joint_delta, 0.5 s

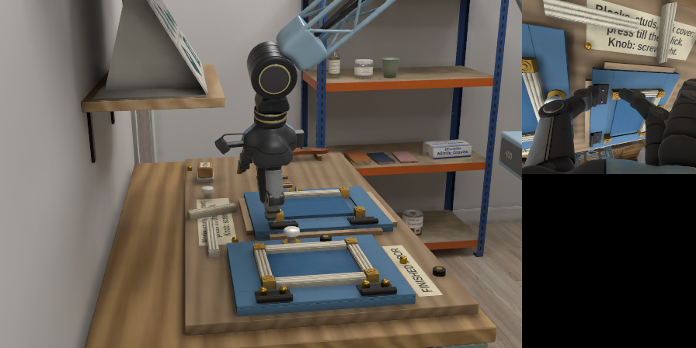R joints -43 41 -36 98 11 49 86, 726 134 90, 3 -25 -97, 18 -95 25, 34, tips 0 -30 176, 30 122 159, 0 27 178, -30 122 160. Torso joints 529. Base. Camera 743 1292 507, 0 -95 -30, -100 1 -1

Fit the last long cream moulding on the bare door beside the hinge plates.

R512518577451353522211499t500499500i500503497m500500500r500503497 B500500500
